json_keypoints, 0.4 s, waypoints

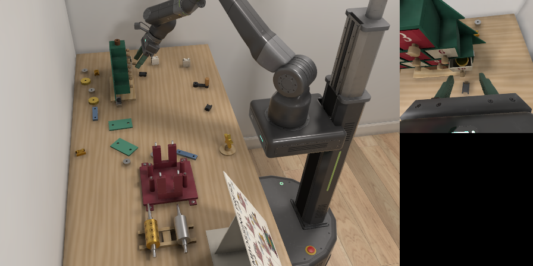R 582 -486 76, 58 0 -82, 0 -100 0, 60. Base. Camera 627 1134 1097, -15 -73 -67, -98 19 2
{"arm": {"points": [512.8, -485.9, 174.2, 582.1, -445.8, 76.2, 581.8, -526.0, 76.0]}, "base": [0.0, 0.0, 0.000]}

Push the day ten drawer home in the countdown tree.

{"arm": {"points": [533.2, -496.0, 173.7, 602.5, -455.9, 75.7, 602.2, -536.1, 75.4]}, "base": [0.0, -0.1, 0.000]}
